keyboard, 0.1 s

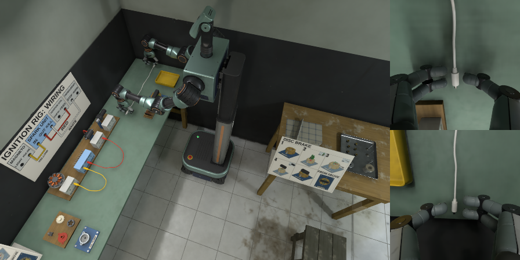R -381 1385 1486, -1 100 0, -98 0 22, 23, tips 0 -20 130, 12 20 131, -12 20 130. L -529 1425 1029, 0 100 0, 92 0 -40, 24, tips 0 21 130, 12 -20 131, -12 -20 130. Base. Camera 1433, -1 85 52, 100 1 0

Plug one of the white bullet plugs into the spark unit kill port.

R> x1 L> f2
